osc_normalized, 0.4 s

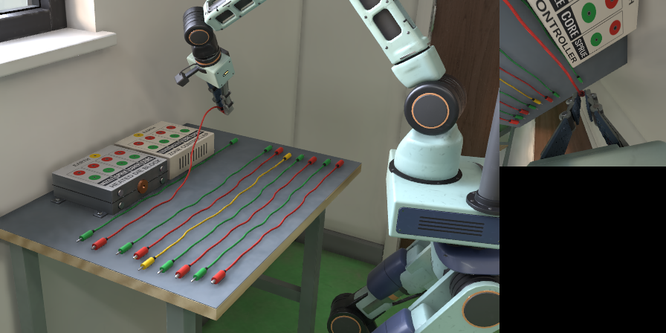R 520 -264 132, -11 -56 -82, 85 -48 22, 12. Base. Camera 200 1249 640, 15 -90 -40, -98 -18 3

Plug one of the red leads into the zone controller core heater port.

[0.218, 0.075, 0.116, 0.313, -0.247, -0.205, 1.00, 0.000, 0.000, 0.000]
